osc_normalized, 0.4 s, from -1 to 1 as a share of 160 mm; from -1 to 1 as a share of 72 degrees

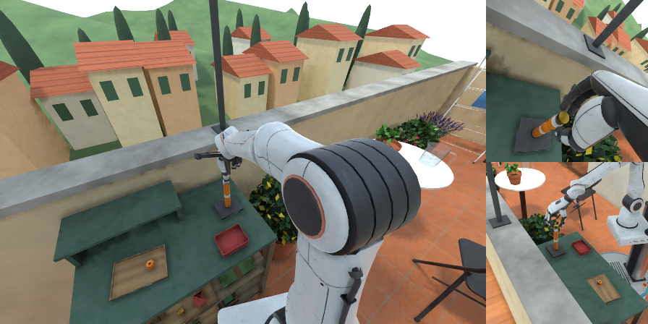R 636 95 1000, -1 1 -100, 100 -7 -1, 36, tips 21 38 176, 34 95 179, 8 95 178, -14 57 94, -30 55 85. Base. Camera 26 140 1566, 77 -15 -62, -20 -98 0

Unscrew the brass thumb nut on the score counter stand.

[0.001, 0.006, -0.003, -0.002, 0.002, -0.282, 0.47, 0.000, 0.000, 0.000, 0.000, 0.000, 0.000, 0.000, 0.000, 0.000, 0.000, 0.000, 0.000, 0.000, 0.000, 0.000, 0.000, 0.000, 0.000]
